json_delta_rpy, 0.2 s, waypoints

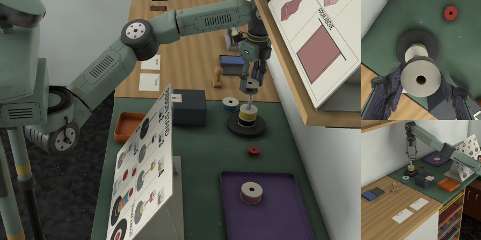R 830 120 179, 0 0 -100, -85 -52 0, 55. Base. Camera 339 -1027 910, 19 79 -59, 98 -19 5

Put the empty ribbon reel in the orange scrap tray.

{"arm": {"position": {"x": -47.0, "y": 3.7, "z": 4.0}, "rotation": {"roll": 0.0, "pitch": 0.0, "yaw": -2.0}, "grip": 0.45}}
